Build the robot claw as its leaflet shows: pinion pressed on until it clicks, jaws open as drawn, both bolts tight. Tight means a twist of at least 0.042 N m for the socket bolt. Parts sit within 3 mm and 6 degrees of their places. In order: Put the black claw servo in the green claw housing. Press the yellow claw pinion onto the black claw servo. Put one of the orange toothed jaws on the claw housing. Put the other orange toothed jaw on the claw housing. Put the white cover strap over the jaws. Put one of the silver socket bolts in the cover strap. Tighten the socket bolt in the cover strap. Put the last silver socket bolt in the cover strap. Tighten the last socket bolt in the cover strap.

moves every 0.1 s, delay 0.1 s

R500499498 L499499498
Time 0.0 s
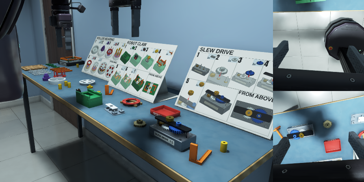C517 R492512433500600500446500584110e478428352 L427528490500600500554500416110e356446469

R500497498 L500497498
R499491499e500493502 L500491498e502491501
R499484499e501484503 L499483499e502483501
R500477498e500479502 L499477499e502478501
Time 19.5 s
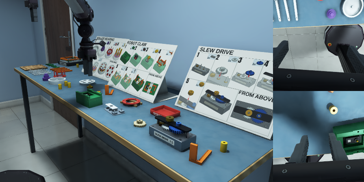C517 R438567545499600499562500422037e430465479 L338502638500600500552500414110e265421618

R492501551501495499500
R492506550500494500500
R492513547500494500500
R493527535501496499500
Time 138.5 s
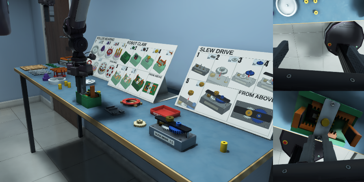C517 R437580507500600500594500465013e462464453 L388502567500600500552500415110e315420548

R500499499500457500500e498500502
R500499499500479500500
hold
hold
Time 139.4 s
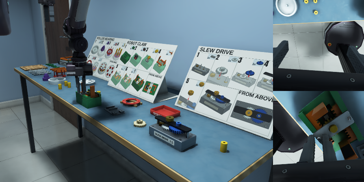C517 R437580507500600500599500514013e461463453 L388502567500600500552500415110e315420548

hold
hold
R500500499501512500500
R500501499501534500500
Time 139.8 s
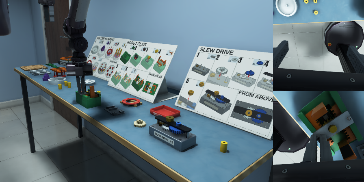C517 R437580507500600500599500514005e461463453 L387502567500600500552500415110e315420548

R500501499500550500500
R500502499500555500500
R500502498500556500500
R500503498500556500500
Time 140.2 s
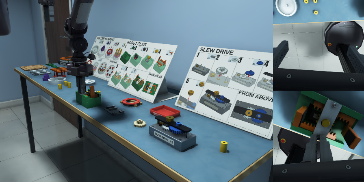C517 R437580507500600500587500452005e464470450 L387502567500600500552500415110e315420548

R500503498500555500500
R500503498500555500500e501518495
R500503498500556500500
R500503498500556500500
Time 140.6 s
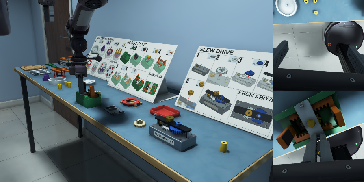C517 R437580507500600501523501403005e466478447 L387502567500600500552500415110e316420548

R500503497500556500500
R500503497500556500500e498513497
R500503497499555500500e498505500
R500503497499555500500e498501502
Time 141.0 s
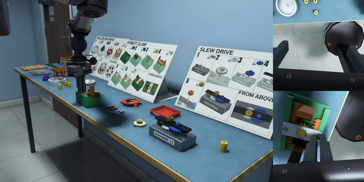C517 R437580507500600501442501418005e466485444 L387502568500600500552500415110e316420548

R500503497500556500500e499502501
R500503497500556500500e499501501
R500502497500556500500e499501501
R500502497499555500500e499502500
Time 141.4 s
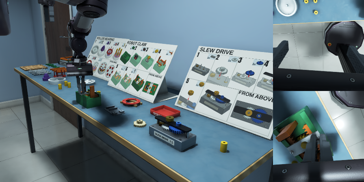C517 R437580507500600501401500488005e466485444 L387502567500600500552500415110e316420548

R500501497499555500500
R500501497500555500500e498513497
R499500497500544500514
R499500497500521500508
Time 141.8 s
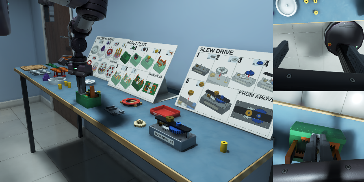C517 R438580507500600500424500565005e466488443 L387502568500600500552500415110e315420548

R499500498500505500500
hold
hold
R500500499
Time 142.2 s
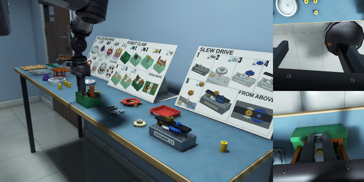C517 R437580507500600500438500578015e466490443 L387502567500600500552500415110e315421548

R500499499500488500500
R500498499500465500500
R500498499500450500500e501484506
R500499499500446500500
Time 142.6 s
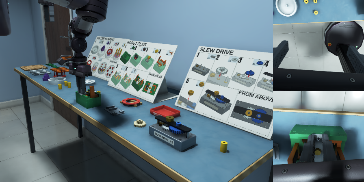C517 R438580507500600500421500561013e466488443 L388502567500600500552500415110e315421548

R500499498500445500500
R499499498500445501500e499483508
R499499499500445501500
R500499499501445500500
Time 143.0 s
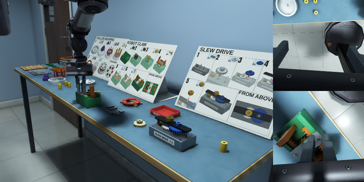C517 R438580507500600500402500483013e466481446 L387502567500600500552500415110e315420548

R500499499501445500500
R500499499500445500500e495482510
R499499499500445500500
R499499499500445500500e493481512
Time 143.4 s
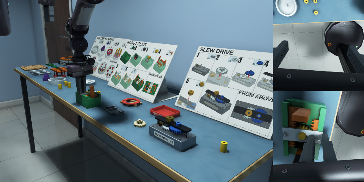C517 R438580507500600500447500415013e465473449 L388502567500600500552500415110e315421548

R499500499500445500500
R500499499501445500500
R500499499501445500500e494490506
R500499498500445500500e496497504
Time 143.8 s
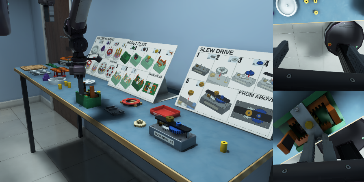C517 R438580507500600500528500404013e462465453 L387502568500600500552500415110e315420548

R500499498500445500500e498500502
R500499499500445500500e500499501
R500500499500445500500e498501502
R500500499500445500500e501501500
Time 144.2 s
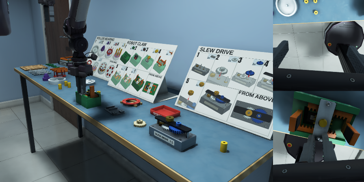C517 R438580507500600500590500456013e462463453 L388502567500600500552500415110e315420548

R499499498500457500500
R499499499501480500500e499499501
R499500499
R500499498500500500500
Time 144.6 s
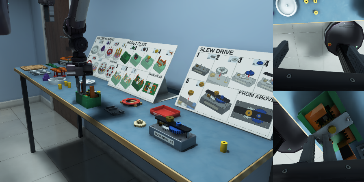C517 R438580507500600500599500514013e461463454 L387502567500600500552500415110e315420548

hold
R500500499500500500487
hold
hold
hold
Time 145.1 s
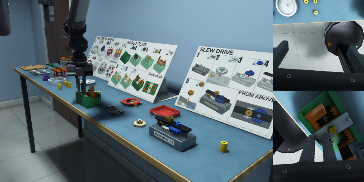C517 R438580507500600500599500515013e461463454 L387502568500600500552500415110e315420548

hold
hold
hold
hold
R500499499500513500500
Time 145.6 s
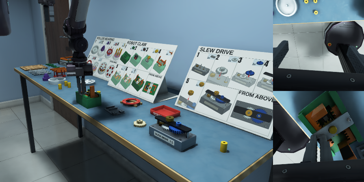C517 R438580507500600500599500515005e461463454 L387502567500600500552500415110e315420548

R500500499500535500500
R499501499500550500500
R499501498500554500500
R499502498500555500500
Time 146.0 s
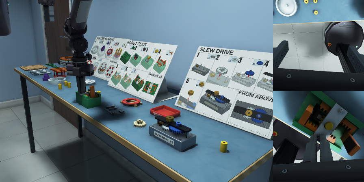C517 R438580507500600500595500470005e463468451 L387502567500600500552500415110e315420548

R499502498500555500500
R499503498500555500500
R499503498500556500500
R499503498500555500500e501518493
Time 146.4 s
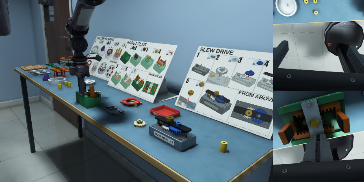C517 R438580507500600500542500409005e466477447 L387502567500600500552500415110e315420548

R499503499501555500500
R499503499500555500500
R499503499500555500500e498512498
R499503499501555500500e499505499
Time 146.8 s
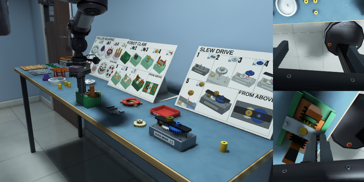C517 R438580507500600500461500408005e466484444 L387502567500600500552500415110e315420548

R499503499501556500500e499501501
R499503499500556500500e499503500
R499502500500555500500e499502501
R500502500500555500500e499501501
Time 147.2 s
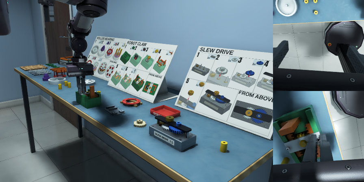C517 R438580507500600500405500468005e466485444 L387502567500600500552500415110e316420548

R500502500501555500500e499501501
R500501499501556500500
R500500499500556500500
R500500498500543500515e498510498
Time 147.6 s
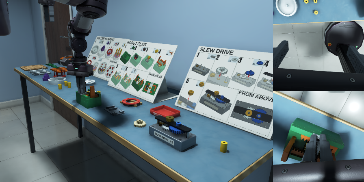C517 R438580507500600500413500549005e466487443 L387502568500600500552500415110e316420548

R500500498500520500508
hold
hold
hold
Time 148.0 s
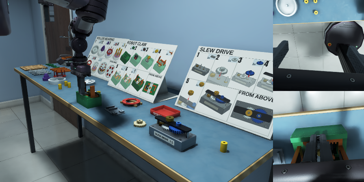C517 R438580507500600500438500578005e466489443 L387502568500600500552500415110e315420548

R499500499501500500500
R499499499501488500500
R499498499500465500500
R499498499500450500500
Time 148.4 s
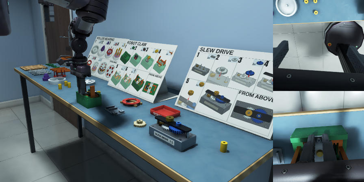C517 R438580507500600500432499574013e466489442 L388502567500600500552500415110e315420548

R499499499500446500500e500483507
R499499498500445500500
R500499498500445500500
R500499499501445500500e499483507
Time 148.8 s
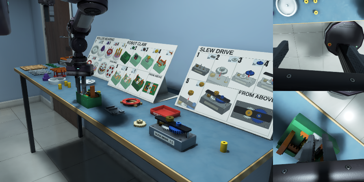C517 R437580507500600500400500503013e466482445 L387502568500600500552500415110e315420548

R499499499501445500500
R500499499500445500500
R500499499500445500500e495482510
R499499499500445500500
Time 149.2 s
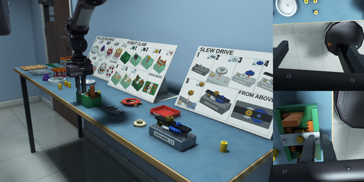C517 R438580506500600500431500428013e466475448 L388502567500600500552500415110e315420548

R499499499500445500500
R500499499500445500500e493482510
R500499499501445500500
R500499498501445500500e494489506
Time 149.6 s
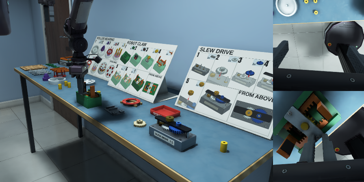C517 R437580507500600500507500400013e463467452 L387502567500600500552500415110e315420548

R500499498500445500500e497498503
R500499499500445500500e498501502
R499500499500445500500e500500501
R499499499500445500500e500499501
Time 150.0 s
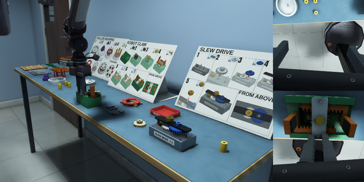C517 R438580506500600500579500439013e462464453 L387502567500600500552500415110e315421548

R500499499500445500500e499502501
R500500499500457500500
R500499498500480500500
hold
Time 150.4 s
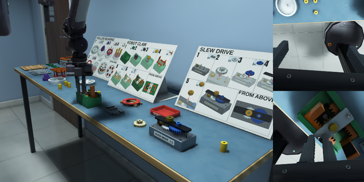C517 R438580506500600500599500510013e461463454 L387502567500600500552500415110e315421548

hold
hold
R500500500
R501500500
hold
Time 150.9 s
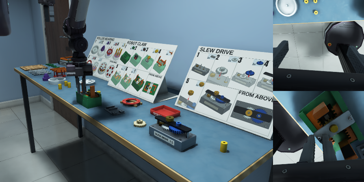C517 R438580507500600500599500514013e461463454 L388502567500600500552500415110e315421548

hold
hold
R499500499501499500487
hold
R500499498500500500500
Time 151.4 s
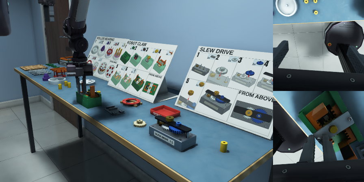C517 R438580507500600500599500515013e461463454 L387502567500600500552500415110e315421548

hold
hold
hold
R500500499500513500500
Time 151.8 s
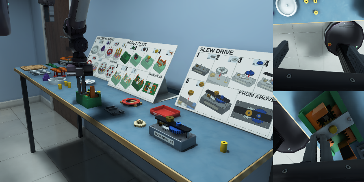C517 R438580507500600500599500515005e461463454 L387502567500600500552500415110e315421548

R500500499500535500500
R500501499500550500500
R500501499500554500500
R499502498500555500500
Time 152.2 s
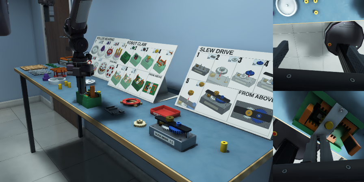C517 R438580507500600500596500470005e463468451 L387502567500600500552500415110e315421548

R499503498500555500500
R499503498500555500500
R499503498500556500500
R499503498500556500500
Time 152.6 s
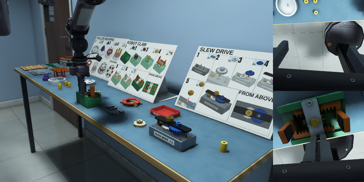C517 R438580507500600500542500409005e466477447 L387502567500600500552500415110e315421548

R499503498500555500500
R499503498500555500500e499516495
R499503498500555500500
R499503498500555500500e499506498
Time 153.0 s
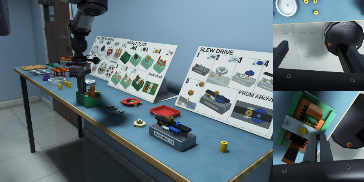C517 R438580507500600500461500408005e466484444 L387502567500600500552500415110e316421548

R499503498500555500500e499501501
R499503498500555500500e499502500
R499503498500556500500e499501501
R499502498500556500500e499502500
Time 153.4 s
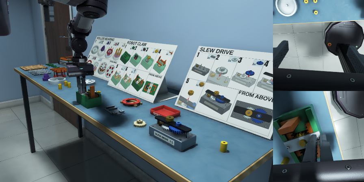C517 R438580507500600500405500467005e466486444 L387502567500600500552500415110e316420548

R499502498500555500500e499501501
R499501498500555500500
R499501498500555500500e498511497
R499500498500543501514
